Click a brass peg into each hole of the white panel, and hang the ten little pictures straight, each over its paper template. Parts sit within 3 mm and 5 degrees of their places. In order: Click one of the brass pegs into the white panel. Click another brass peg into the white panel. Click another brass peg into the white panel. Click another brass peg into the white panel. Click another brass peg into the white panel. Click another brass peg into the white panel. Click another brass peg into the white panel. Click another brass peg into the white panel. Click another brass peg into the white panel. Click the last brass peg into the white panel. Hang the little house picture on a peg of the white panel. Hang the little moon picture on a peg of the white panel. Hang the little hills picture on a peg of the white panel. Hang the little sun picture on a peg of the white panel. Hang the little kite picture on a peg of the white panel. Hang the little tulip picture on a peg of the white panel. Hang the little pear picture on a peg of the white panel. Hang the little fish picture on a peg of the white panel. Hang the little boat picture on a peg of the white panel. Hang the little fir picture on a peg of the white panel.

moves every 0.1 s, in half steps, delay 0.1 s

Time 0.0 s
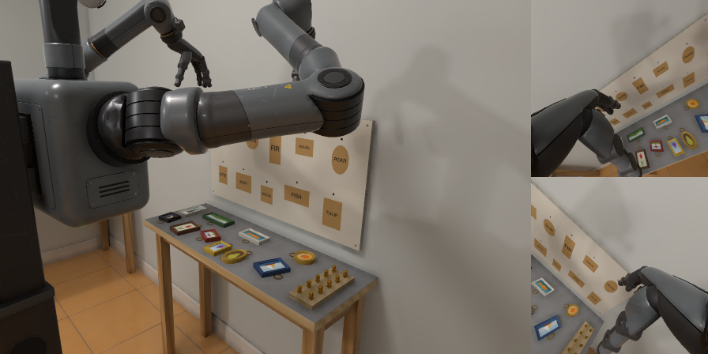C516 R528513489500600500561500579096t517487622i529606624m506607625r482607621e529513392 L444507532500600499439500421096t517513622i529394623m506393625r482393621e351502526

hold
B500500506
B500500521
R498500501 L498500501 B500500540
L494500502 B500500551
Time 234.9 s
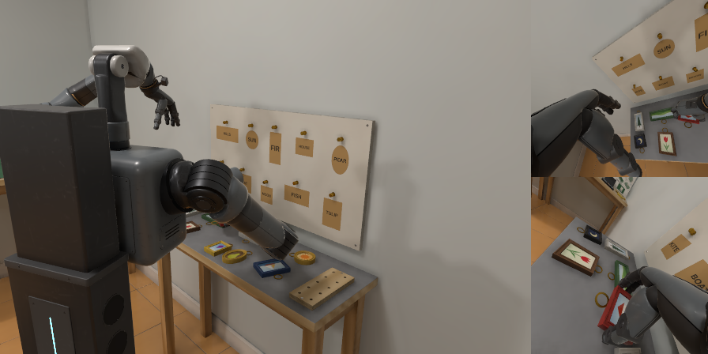C516 R460636571505600506465496594074t516502624i528593625m506594624r487540560e512612472 L412545568501600500468500405096t517513622i529394623m506393625r482393621e326539531

R512468486516532491500r500501499
R514468485517532490500
R514466485519532491500
R515466484518530494500r500501499
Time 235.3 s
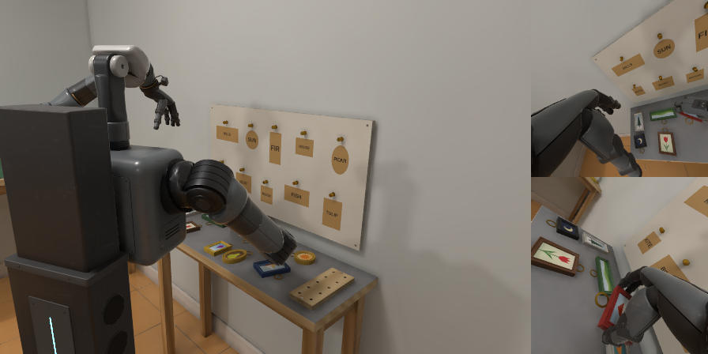C516 R463630569513598514486488598074t516502624i528593625m506594624r487541558e511615469 L412545568501600500468500405096t517513622i529394623m506393625r482393621e326539531

R517466483518530494500
R520464483520530493500
R521464482520530493500
R523462481521530495500
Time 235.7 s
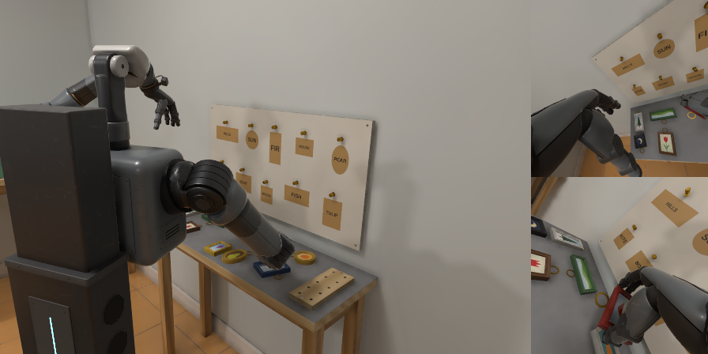C516 R467622566522594524509474596074t516502624i528593625m506594624r487542557e509617467 L412545568500600500468500405096t517513622i529394623m506393625r482393621e326539531

R523462481522530496500
R525462480523530498500
R525460480523528498500e500500500
R527460480523528498500e501498502
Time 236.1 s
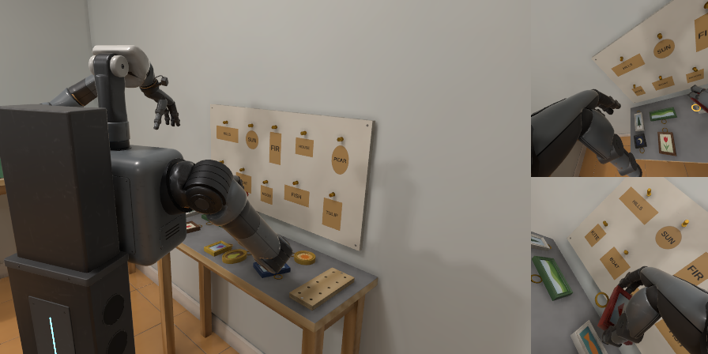C516 R474612562533588534531456584074t516502624i528593625m506594624r487542557e508619466 L412545568500600500468500405096t517513622i529394623m506393625r482393621e326539531

R527460480524528500500
R528460477524528500500
R529460479524526500500t503524499r500501500
R529460479526526501500
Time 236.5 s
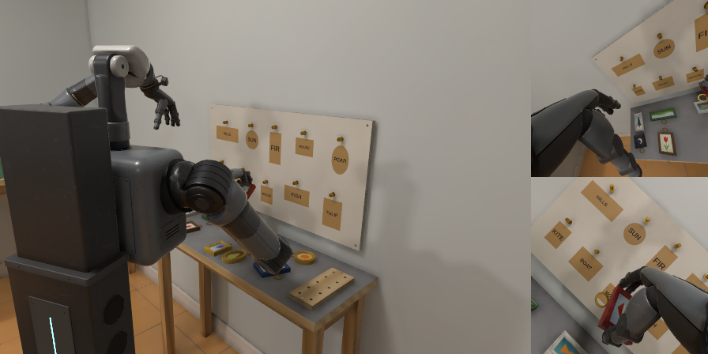C516 R480603557541581542547441566074t516502624i528593625m506593624r487542557e508619466 L412545568500600500468500405096t517513622i529394623m506393625r482393621e326539531

R529460479527524503500e485512493
R530462480527524503500e469526488
R530462480528524502500e457532485
R530462480530522503500e454532484
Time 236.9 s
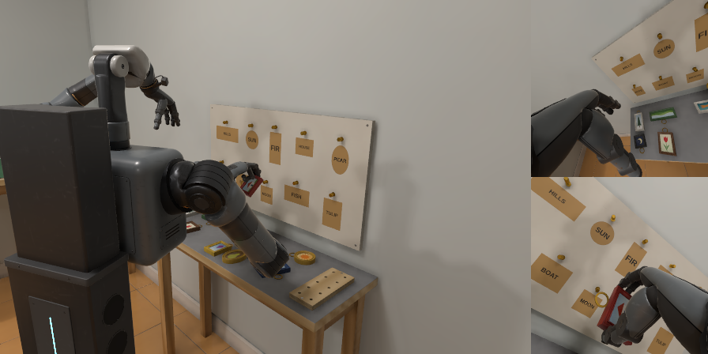C516 R487594553548572549559432543074t517502624i528593625m506593624r486543557e505622464 L412545568500600500468500405096t517513622i529394623m506393625r482393621e326539531

R530462480531522505500e453528483
R532462479531522505500e463518490
R533464481531520505500
R531464482531518505500
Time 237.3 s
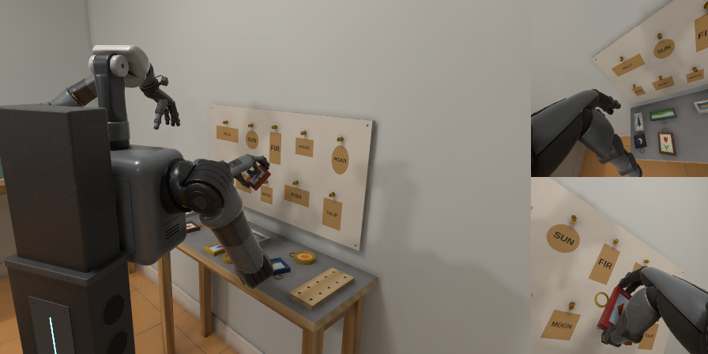C516 R494585549555562556567427516074t517502624i528593625m506593624r486543557e495627461 L412545568500600500468500405096t517513622i529394623m506393625r482393621e326539531

R533464484532518506500e481508501
R531466485532518506500e471510501
R530468483532518506500e482504503
R530466483533516508500
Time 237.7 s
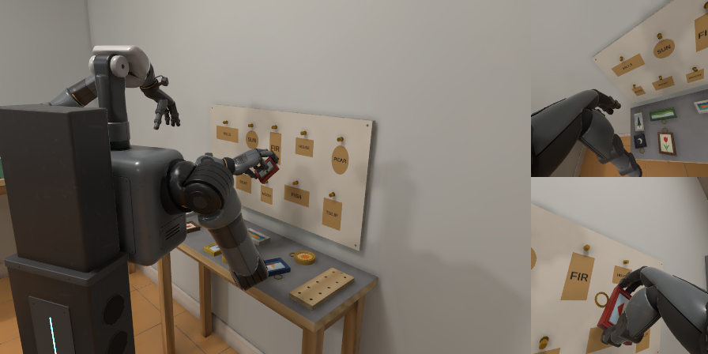C516 R501577545560551562571430489074t517502624i528593625m506593624r486543557e491629461 L412545568500600500468500405096t517513622i529394623m506393625r482393621e326539531

R529468486533514508500
R531470488533514508500
R529472489533512508500
R527474490534512510500
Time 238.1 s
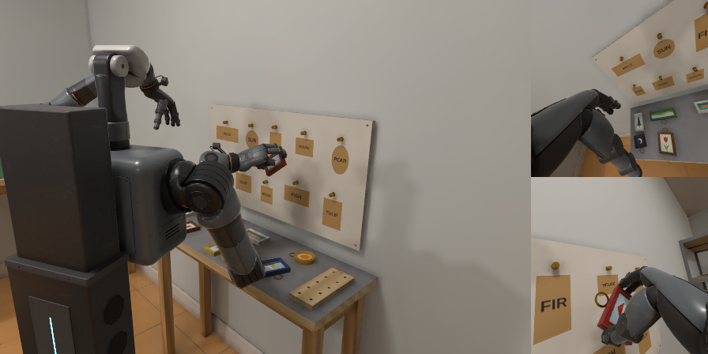C516 R507570542564540566572439467074t517502624i528593625m506593624r486543557e490628463 L412545568500600500468500405096t517513622i529394623m506393625r482393621e326539531

R529474492536510508500
R529476492536510508500
R527480493534508510500e508492514
R525480494534506510500e516488515
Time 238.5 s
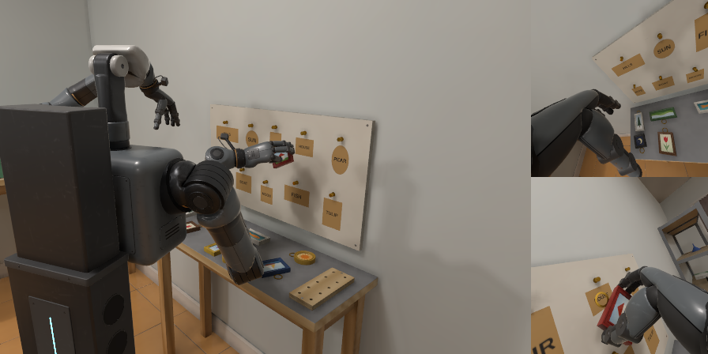C516 R515563540568525569572458445074t517502624i528593625m506593624r486543557e489628466 L412545568500600500468500405096t517513622i529394623m506393625r482393621e326539531

R525482497534506510500e508490514
R524484500534506510500e495494514
R524484502534504510500e492496513
R525486504533502511500e495494514
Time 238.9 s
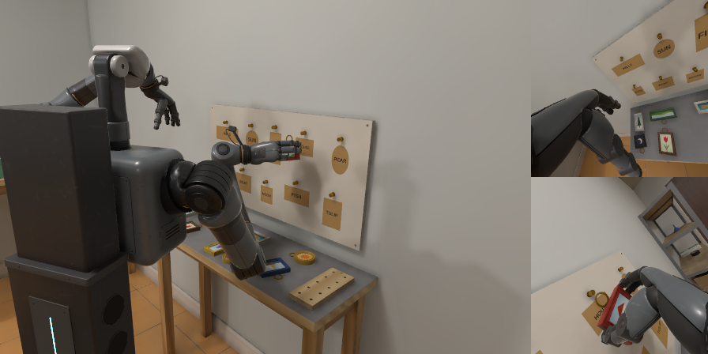C516 R520559540570512571572480433074t517502624i528593625m506593624r486543557e491626469 L412545568500600500468500405096t517513622i529394623m506393625r482393621e326539531

R525490507526502508500
R523492511519502506500
R514496509512500503500
hold
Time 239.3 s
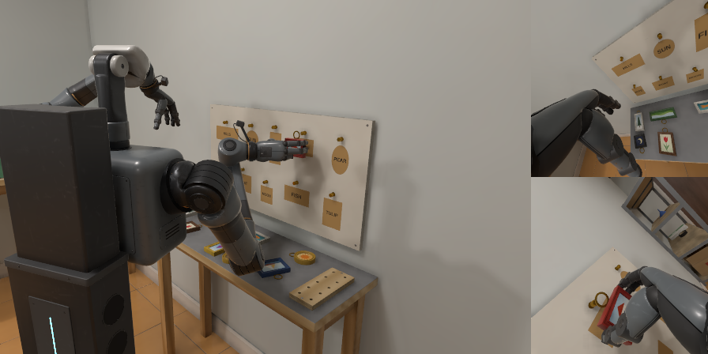C516 R526556541570502571571499430074t517502624i528593625m506593624r486543557e490624471 L412545568500600500468500405096t517513622i529394623m506393625r482393621e326539531

hold
hold
R506496505
R511494512499502498500
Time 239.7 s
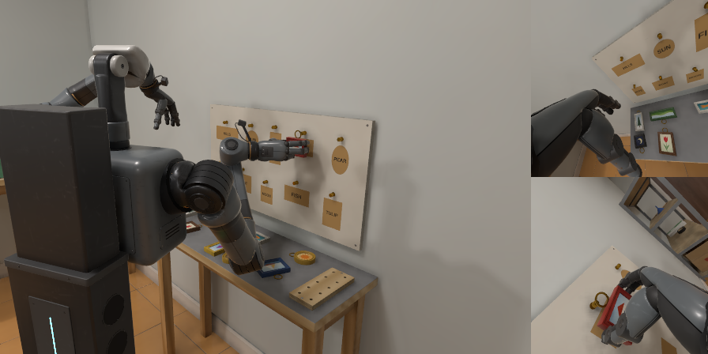C516 R526556542570500571571501430074t517502624i528593625m506593624r486543557e490624472 L412545568500600500468500405096t517513622i529394623m506393625r482393621e326539531

R513496515
R513498515500502500500
R516500515t501524499i499487501m500488500
R516502515
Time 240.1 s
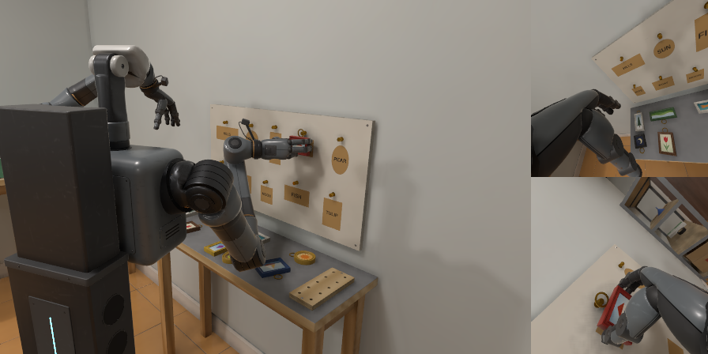C516 R530555545571500570570500429074t517502624i528593625m506593624r486543557e491623474 L412545568500600500468500405096t517513622i529394623m506393625r482393621e326539531

R511504512
R508506507
R509508509
R510508510t501518500i499490501m500491500
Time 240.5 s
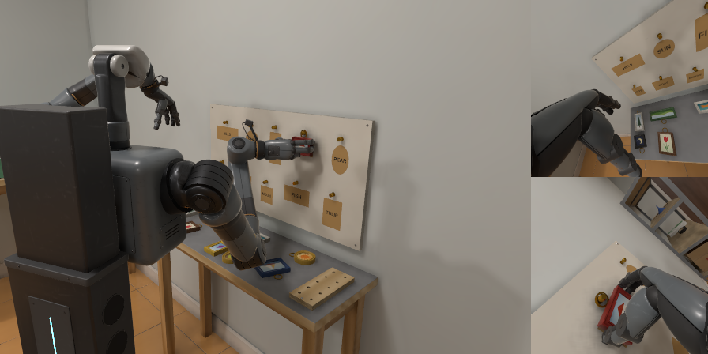C516 R532556548571500570570500429074t516502624i528593625m506593625r486543557e492622474 L412545568500600500468500405096t517513622i529394623m506393625r482393621e326539531

R506504505t500506500i500497500m500497500
R505502504t500499500i500501500m500501500
Rt500499500m500502500
Rt500499500i500502500m500503500
Rt500499500i500503500m500503500
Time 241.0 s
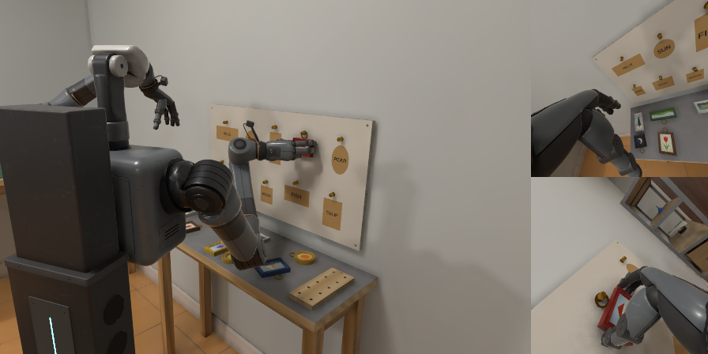C516 R533557548571500570570500429078t516499623i528594625m506594624r486543557e492622474 L412545568501600500468500405096t517513622i529394623m506393625r482393621e326539531

Rt500495500i501506500m500507500r500499501
Rt501490499i501508500m500512501r500499505
Rt501490498m500514500r500497507
Rt501495499m500512500r500498507
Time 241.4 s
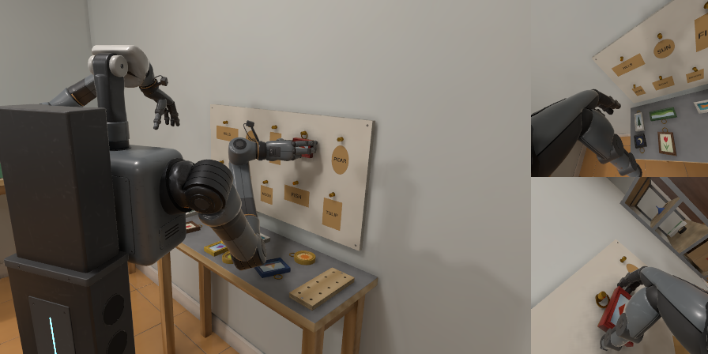C516 R533557549571500570570500429089t516494623i529601625m506599624r487542558e492622474 L412545568501600500468500405096t517513622i529394623m506393625r482393621e326539531

Rt500499500m500507499r500499505
hold
Rm500501500
Rm500499500r500500501
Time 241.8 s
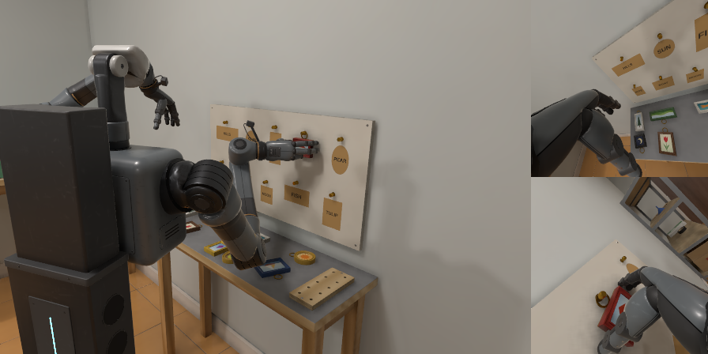C516 R533557549572500570570500428096t517489622i529603624m506610624r487540566e492622474 L412545568501600500468500405096t517513622i529394623m506393625r482393621e326539531

Rt500501500m500498501
Rm500497501
Rt500502501
R500500500t500507502i500497501m500494501r500500499
R487500489t500510502i500495501m500492501r500500497
R475500476t500506502i500497501m500495501
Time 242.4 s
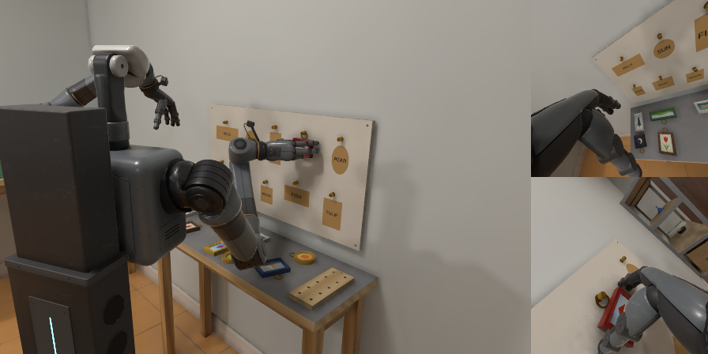C516 R533557548572500570570500428096t517491623i529603625m506608624r487540567e492622474 L412545568501600500468500405096t517513622i529394623m506393625r482393621e326539531

R463498463t500494499i500503499m500500499r500500501
R455496451500502500500m500502499e491512484
R459492453500504500500e494506492
R480494475
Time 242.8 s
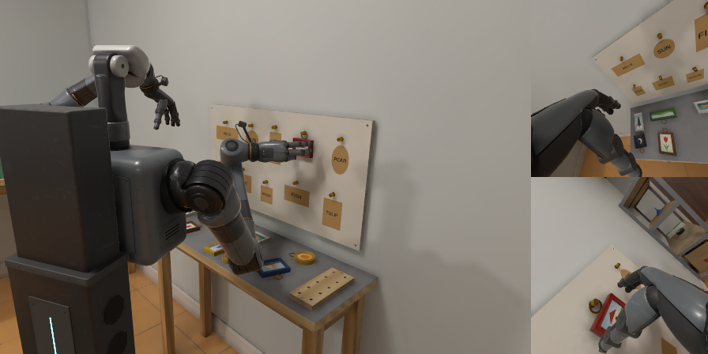C516 R525557541571500570570500429095t517492623i529602625m506604624r487540566e489625471 L412545568500600500468500405096t517513622i529394623m506393625r482393621e326539531

R496498495500502500500
hold
hold
hold
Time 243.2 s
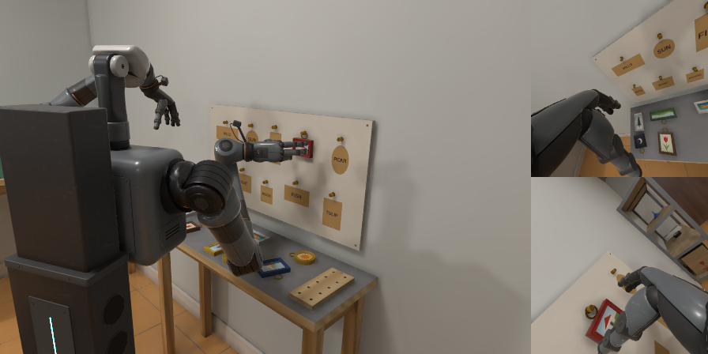C516 R523556538573500569569500427096t517490623i529603624m506604624r487540566e489625471 L412545568500600500468500405096t517513622i529394623m506393625r482393621e326539531

R488498487
R474496472500502500500
R464486454500508500500
R456476440500512500500
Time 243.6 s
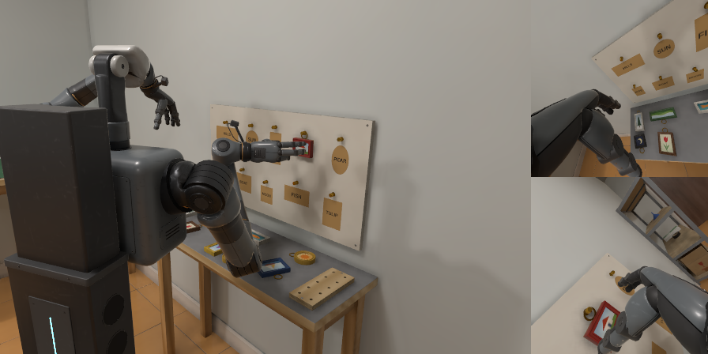C516 R521556536573500569569500427096t517490623i529603624m506604624r487540566e488626470 L412545568500600500468500405096t517513622i529394623m506393625r482393621e326539531

R453468433500514500500
R455462429500514500500
R459458426500514500500e498482531
R461456427500514500500e480482534
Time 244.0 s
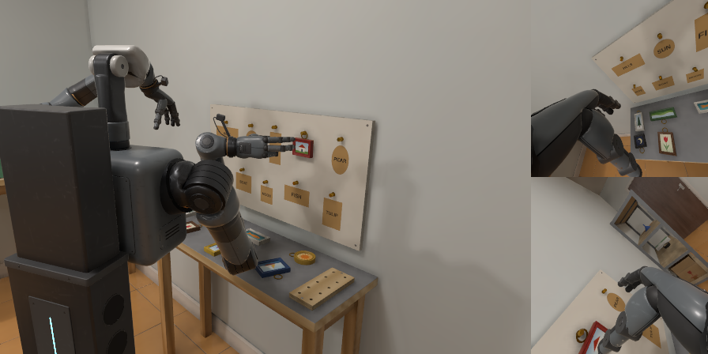C516 R511549520579500561561500421096t517490623i529603624m506604624r487540566e485625474 L412545568500600500468500405096t517513622i529394623m506393625r482393621e326539531

R464452427500516500500e462484535
R466448426500516500500e466476542
R467446428502516499500
R470448428502516499500
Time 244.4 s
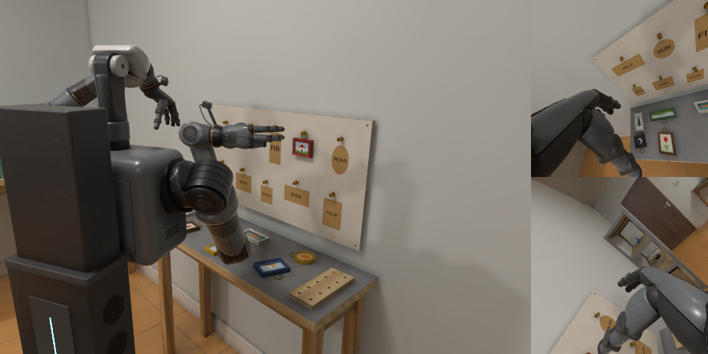C516 R503539504585501552552500415096t517490623i529604624m506604624r487540566e479620482 L412545568500600500468500405096t517513622i529394623m506393625r482393621e326539531

R474448430500516500500
R476450436500518500500
R480460453500518500500e505454541
R486472468500514500500e512464531
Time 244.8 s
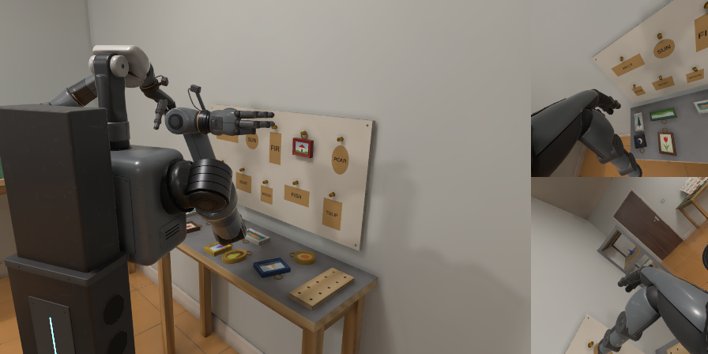C516 R497528488591501541541500409096t517490623i529604624m506604624r487540566e476611493 L412545568500600500468500405096t517513622i529394623m506393625r482393621e326539531

R495486484502508499500
hold
hold
hold
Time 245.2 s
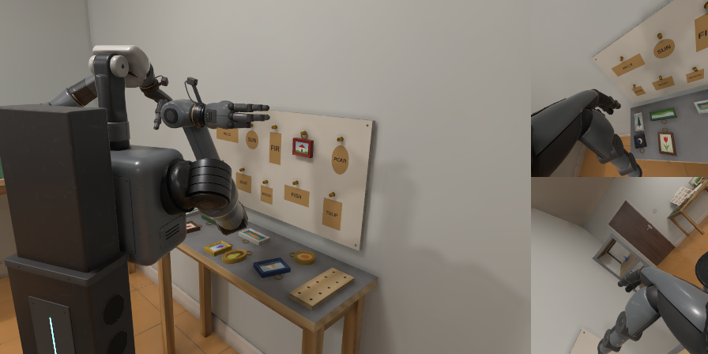C516 R495524484594501535535500406096t517490623i529604624m506604624r487540566e477606497 L412545568500600500468500405096t517513622i529394623m506393625r482393621e326539531

B500500495
B500500482
R502500499 B500500463
L504500499 B500500447
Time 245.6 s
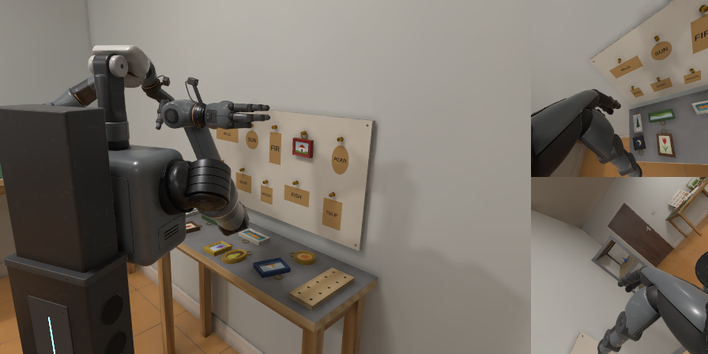C516 R496524482594500534534500406096t517490623i529604624m506604624r487540566e478606496 L414545568501600500466500406096t517513622i529394623m506393625r482393621e328539533

R505502496500502500500 L509500499 B500500439
B500500440
B500500447
R497498500 B500500460
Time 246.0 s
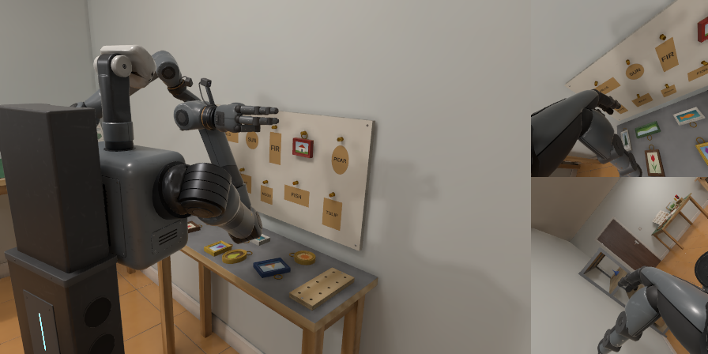C516 R504525465599500514514500401096t517490623i529604624m506604624r487540566e488606483 L440545565500600499449500414096t517513622i529394623m506393625r482393621e346539546

L496498501 B500500478
L496500501
R497500502 L494500502
hold
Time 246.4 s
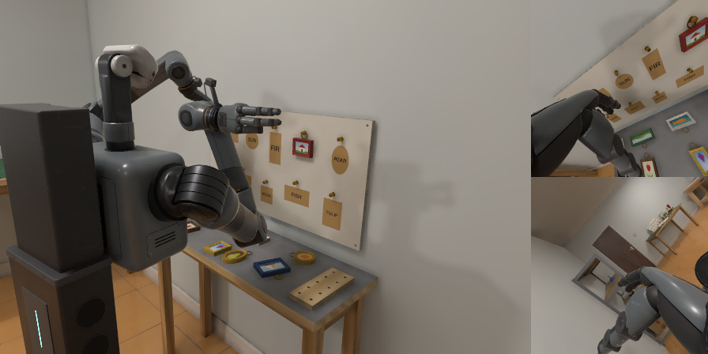C516 R505524459600500508508500400096t517490623i529604624m506604624r487540566e491606477 L448545563500600500444500417096t517513622i529394623m506393625r482393621e355539551

hold
hold
hold
R500498500
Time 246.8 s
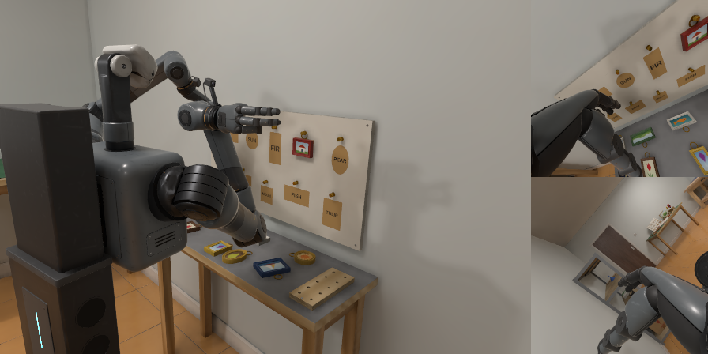C516 R505524460600500509509500400096t517490623i529604624m506604624r487540566e491606477 L447545563500600500444500417096t517513622i529394623m506393625r482393621e354539550

hold
R500500500
hold
R500494500 L500494500
R500480500e500482500 L500482500e500482500
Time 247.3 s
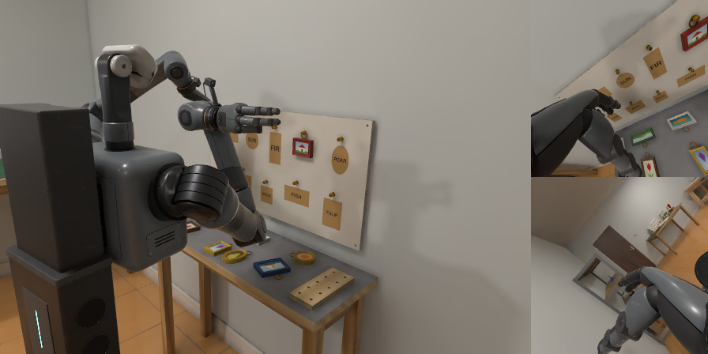C516 R505524460600500509509500400096t517490623i529604624m506604624r487540566e491606477 L447545563500600499444500417096t517513622i529394623m506393625r482393621e354539550

R500466500e500466497 L500466500e500464500
R499456498e500456500 L499454498e500456500
R500454497e500454503 L499452498e502456499
R499458498e500458500 L500458500e500458500
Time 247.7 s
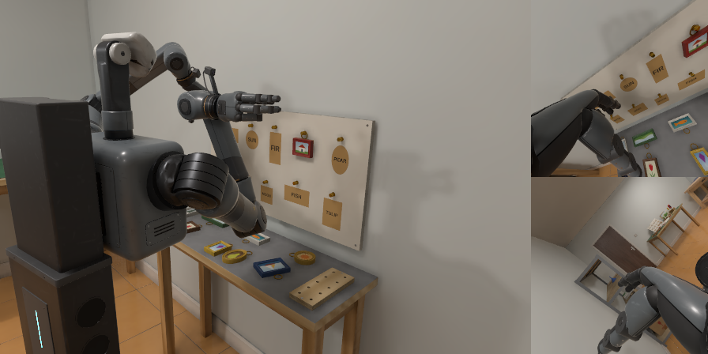C516 R505516460600500508508500400096t517490623i529604624m506604624r487540566e491599478 L447537563500600500444500417096t517513622i529394623m506393625r482393621e354533551

R500472500e501472494 L500474500e497468500
hold
hold
hold
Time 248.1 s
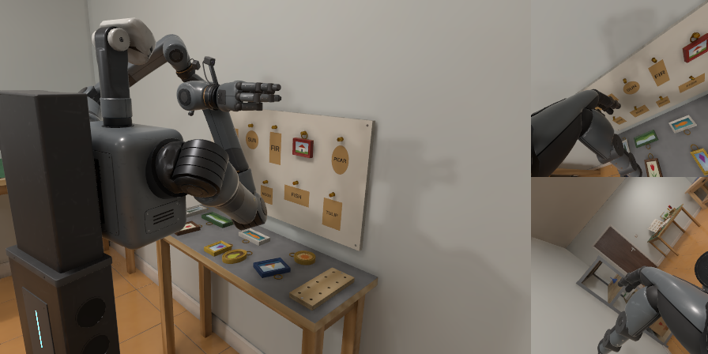C516 R505511460600500509509500400096t517490623i529604624m506604624r487540566e491593477 L447532563500600500444500417096t517513622i529394623m506393625r482393621e354526550

hold
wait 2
Lr500504501
Lr502523500
Lr505557482
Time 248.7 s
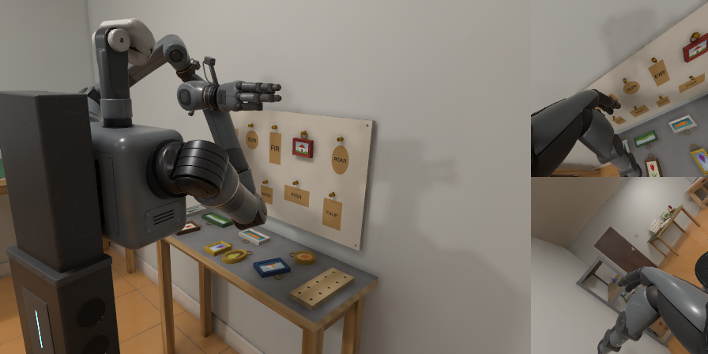C516 R505511460600500508508500400096t517490623i529604624m506604624r487540566e491593477 L447532563500600499444500417096t517513622i529394623m506393625r482394621e354527550

Lr504559456
Lr502538451
hold
hold
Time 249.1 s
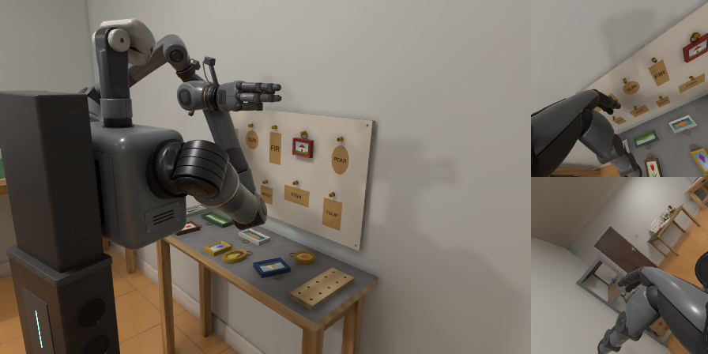C516 R505511460600500509509500400096t517490623i529604624m506604624r487540566e491593477 L447532563500600499444500417096t517513622i529394623m506393625r487456591e354527550

Lr500500494
L498502501500498500500t500496501i500503501m500504500r500499496
L495508504500492500500t500491502i499509501m500509500r500499497
L491520509500484500500t500494502i500503501m500503501
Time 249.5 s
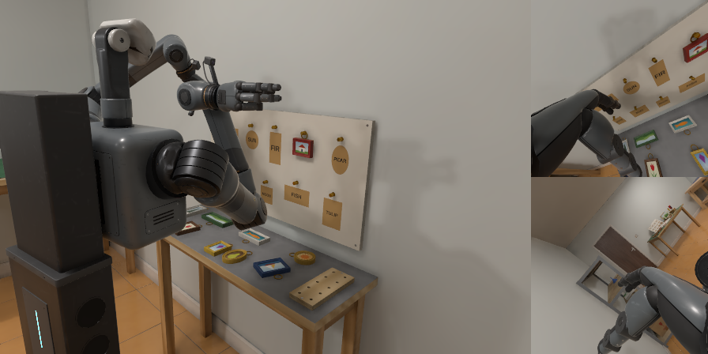C516 R505511460600500509509500400096t517490623i529604624m506604624r487540566e491593477 L447532563500600499444500417096t517513622i529394624m506393625r487460569e354527550

L483532515500476500500t500498501i500501500m500501500
L477542519500470500500t500496500i500504500m500504500
L470554524500468500500i500505500m500503500
L468564528500466500500i500503500m500504500
